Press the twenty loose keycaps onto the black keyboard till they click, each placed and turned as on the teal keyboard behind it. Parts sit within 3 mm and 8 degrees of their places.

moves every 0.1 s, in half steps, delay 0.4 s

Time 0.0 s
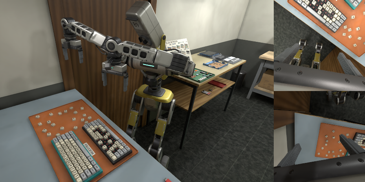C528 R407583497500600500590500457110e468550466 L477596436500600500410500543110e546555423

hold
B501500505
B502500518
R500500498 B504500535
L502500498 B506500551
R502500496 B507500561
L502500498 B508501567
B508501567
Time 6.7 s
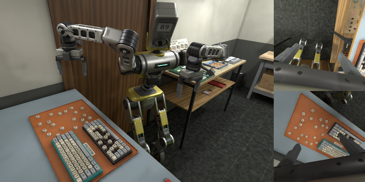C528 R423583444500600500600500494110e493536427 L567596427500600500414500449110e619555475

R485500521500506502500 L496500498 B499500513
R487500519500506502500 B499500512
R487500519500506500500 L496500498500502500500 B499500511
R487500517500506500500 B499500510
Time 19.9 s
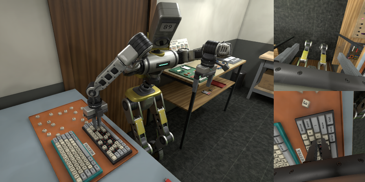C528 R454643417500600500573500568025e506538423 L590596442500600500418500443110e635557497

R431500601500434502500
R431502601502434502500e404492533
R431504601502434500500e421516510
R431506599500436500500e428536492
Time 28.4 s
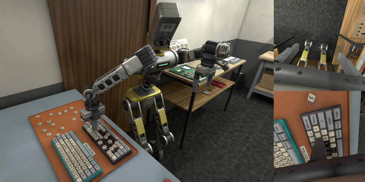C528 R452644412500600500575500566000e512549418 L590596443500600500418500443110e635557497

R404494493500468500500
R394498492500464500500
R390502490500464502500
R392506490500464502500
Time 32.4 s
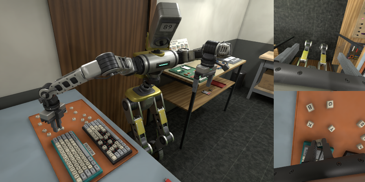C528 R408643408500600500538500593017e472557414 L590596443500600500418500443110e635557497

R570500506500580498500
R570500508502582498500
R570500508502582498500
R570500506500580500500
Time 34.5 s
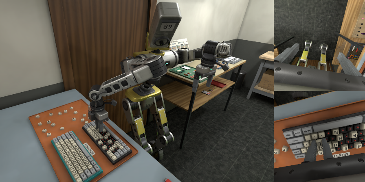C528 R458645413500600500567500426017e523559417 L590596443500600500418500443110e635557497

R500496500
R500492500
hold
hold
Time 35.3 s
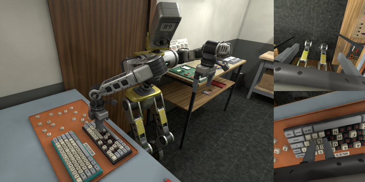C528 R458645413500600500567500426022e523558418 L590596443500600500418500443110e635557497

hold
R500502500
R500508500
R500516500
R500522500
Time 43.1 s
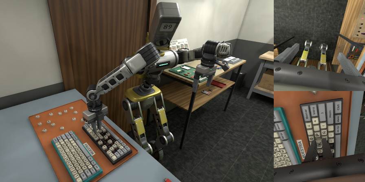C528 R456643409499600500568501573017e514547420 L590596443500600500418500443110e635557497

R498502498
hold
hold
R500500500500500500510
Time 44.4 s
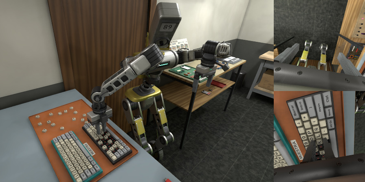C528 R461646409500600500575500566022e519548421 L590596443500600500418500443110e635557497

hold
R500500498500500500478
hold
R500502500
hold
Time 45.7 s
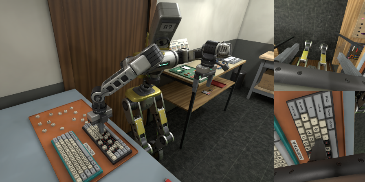C528 R462645409500600500575500566000e519548421 L590596443500600500418500443110e635557497

R500490500
R500486500
hold
hold
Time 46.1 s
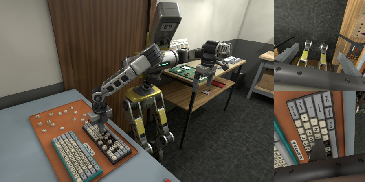C528 R462646409500600499575501566000e518548420 L591596443500600500418499443110e635557497

hold
R492494506500494500525
R477486515500484500500
R450486533500464500500
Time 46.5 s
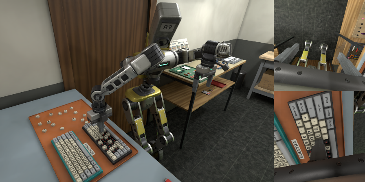C528 R461644409500600500575500566000e519547421 L590596443500600500418500443110e635557497

R423492550500446500500e416470490
R404496565500432500500
R396498573500422500500
R392502574500418502500
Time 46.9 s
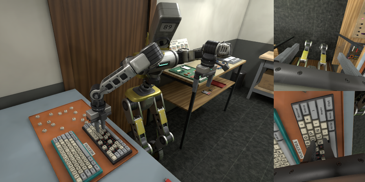C528 R459643410500600500571500570025e517546421 L590596443500600500418500443110e635557497

R392506572500420502500
R398512567500426502500
R411518559500434502500
R440524541500454502500
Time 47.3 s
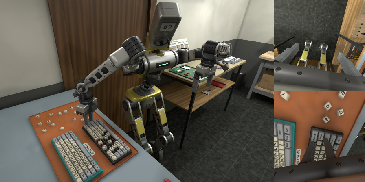C528 R441641423501600500532500595025e496540420 L590596443500600500418500443110e635557497

R467524522500474502500
R488516507500488500500
hold
hold
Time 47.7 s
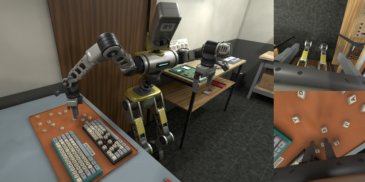C528 R420644438500600500479500598025e470540424 L590596443500600500418500443110e635557497

hold
hold
R500514500
R500528498
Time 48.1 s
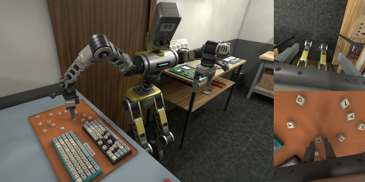C528 R415647441501600500467500594025e464541426 L590596443500600500418500443110e635557497

R500528498
R500518500
R502508500
hold
R500502500
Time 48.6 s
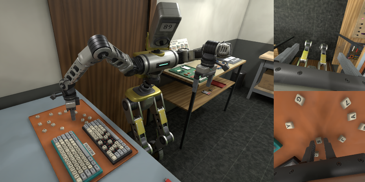C528 R415650441501600500467500594025e462543426 L590596443500600500418500443110e635557497

hold
R500500500500500500487
hold
hold
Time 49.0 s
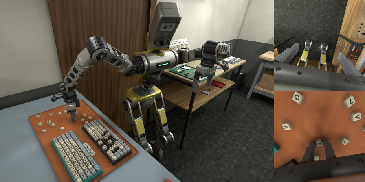C528 R415652441500600500467500594025e461544426 L590596443500600500418500443110e635557497

hold
R500500500500500502493
R500500500500500502504
R500500500500500500500
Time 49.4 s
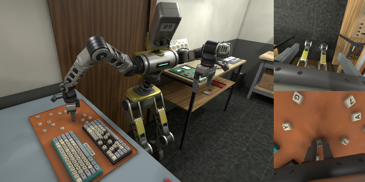C528 R415652441500600500467500594017e461544426 L590596443500600500418500443110e635557497

hold
hold
hold
hold
R500484500
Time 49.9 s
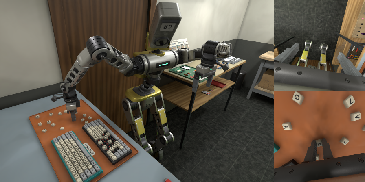C528 R415652441500600500467500594017e461543426 L590596443500600500418500443110e635557497

R500468500
R504468498500506500500
R510476495500516500500
R525482485500536500500
R537484478500558498500
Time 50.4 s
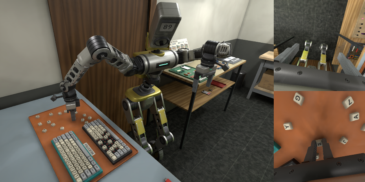C528 R415650441500600500467500594017e462543426 L590596443500600500418500443110e635557497

R547484472500572498500
R552488469500578500500e567500481
R554494469502582500500e567504481
R554498469500584498500e567512481
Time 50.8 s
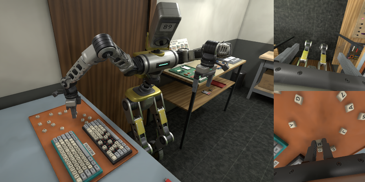C528 R418646439500600500480500598017e468541424 L590596443500600500418500443110e635557497

R554500469500584498500e567514483
R554500469500584498500
R554498469500582500500
R554500469500582500500
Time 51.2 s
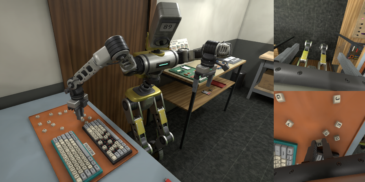C528 R430643432500600500542500591017e482541420 L590596443500600500418500443110e635557497

R554500469500584500500
R554500469500584498500
R554500469498584498500
R552500469500584500500e561514513
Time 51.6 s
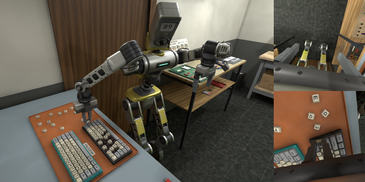C528 R441643425500600500587500550017e497545417 L590596443500600500418500443110e635557497

R552500469500584500500
R552500469500582500500
R550502471500576498500
R543504474500568498500
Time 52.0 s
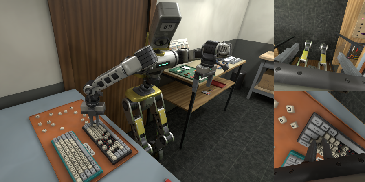C528 R451643419500600500600500499017e512549417 L590596443500600500418500443110e635557497

R529506483498548500500
R516506491498528500500
R506508496
R502510498
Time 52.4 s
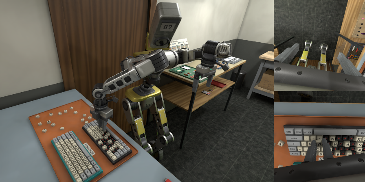C528 R463643412500600500579500438017e525553421 L590596443500600500418500443110e635557497

hold
hold
hold
R500500500500500500510
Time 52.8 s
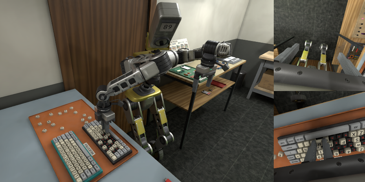C528 R467645410500600500566500425017e529555422 L590596443500600500418500443110e635557497

R500500500500500500505
hold
hold
R500498500
R500494500
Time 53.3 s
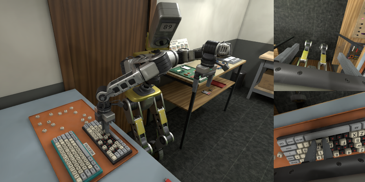C528 R467645410500600500566500425027e529556422 L590596443500600500418500443110e635557497

R500494500
hold
hold
R500500500500500500478
hold
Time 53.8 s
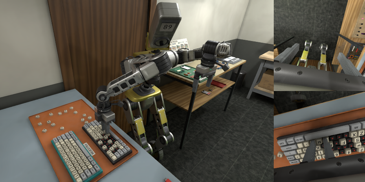C528 R467645410500600500566500425022e529555422 L590596443500600500418500443110e635557497

R500502500
hold
hold
R500506500e494496498
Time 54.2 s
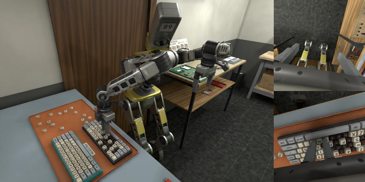C528 R467645410500600500566500425004e529555422 L590596443500600500418500443110e635557497

R500512500
R498518500
R498526500
R498528500
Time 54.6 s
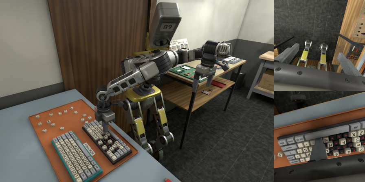C528 R467645410500600500566500425000e529555422 L590596443500600500418500443110e635557497

R498524500
R498506500
R498490500
R498486500
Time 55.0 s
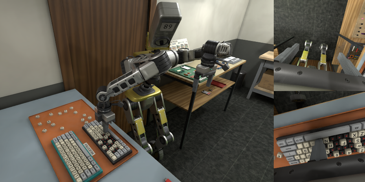C528 R467646410500600499566499425000e528555421 L591596443500600500418500443110e635557497

hold
hold
hold
R492492508500498500525
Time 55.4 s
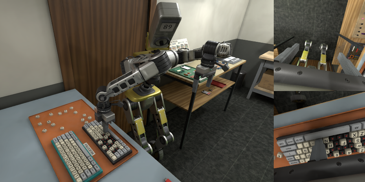C528 R467645410500600500566500425000e528555422 L590596442500600500418500443110e635557497

R481486517500496500500
R454488540500492500500
R429492560500486500500e431482474
R410496577500482500500e402482467
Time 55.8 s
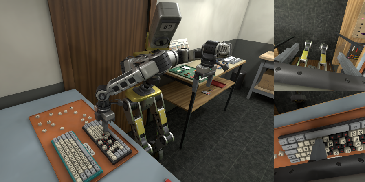C528 R466644410500600500566500425000e529554422 L590596442500600500418500443110e635557497

R402498583500478500500e386486468
R397500587502478502500e373494475
R397500587502478502500
R397502587500478500500
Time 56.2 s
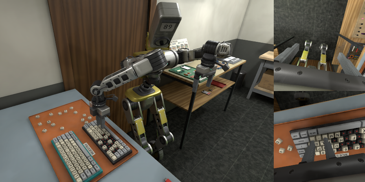C528 R457642418500600500571500429025e520552419 L590596443500600500418500443110e635557497

R397506587500478500500
R406512581500480502500
R418518572502482502500
R443524547502488502500
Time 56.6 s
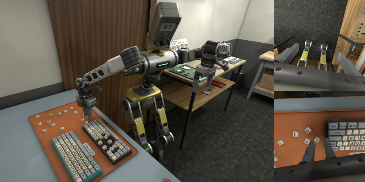C528 R436641436500600500581500441025e494550414 L590596443500600500418500443110e635557497

R467526524500494502500
R487516509
R496506502500498500500
hold
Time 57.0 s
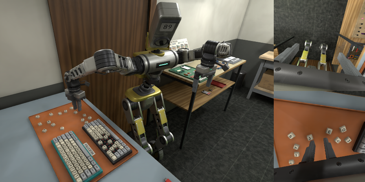C528 R418643452500600500588499452025e467554417 L590596443500600500418500443110e635557497

hold
R500514500
R500528500
R500528498
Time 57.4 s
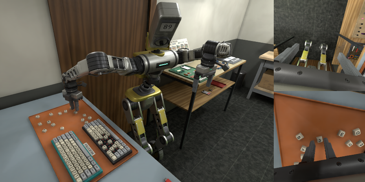C528 R412647458500600500590500456025e461557418 L590596443500600500418500443110e635557497

R500518498
R502508500
hold
R500500500
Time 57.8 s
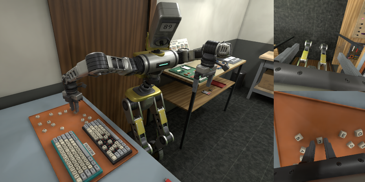C528 R412650457500600500590500457025e460558419 L590596443500600500418500443110e635557497

hold
R500500500500500500487
hold
hold
